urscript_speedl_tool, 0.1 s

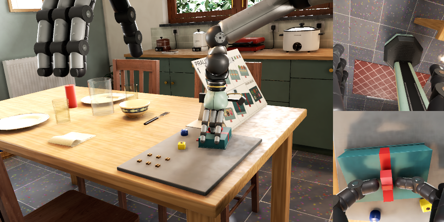R 141 378 1020, -4 100 -1, -35 -3 -94, 22, tips 0 -22 128, 23 92 138, 0 17 130, -23 87 141. L -81 36 403, 0 100 0, 44 0 90, 126, tips 0 76 145, 23 -74 147, 0 -74 147, -23 -74 147. Base. Camera 424, -2 28 96, 100 7 0

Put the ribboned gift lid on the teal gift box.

speedl(in_tool([-0.005, 0.005, -0.042, 0.00, 0.00, 0.00]), a=5) # right
rq_move(211) # right
set_thumb([0.000, 0.000, 0.000]) # right
set_index([0.000, 0.009, -0.010]) # right
set_middle([0.000, 0.000, 0.000]) # right
set_ring([0.000, 0.030, -0.024]) # right
speedl(in_tool([0.000, 0.000, 0.000, 0.00, 0.00, 0.00]), a=5) # left
rq_move(0) # left
set_thumb([0.000, 0.000, 0.000]) # left
set_index([0.000, 0.000, 0.000]) # left
set_middle([0.000, 0.000, 0.000]) # left
set_ring([0.000, 0.000, 0.000]) # left
set_base([0.000, 0.000, 0.00])
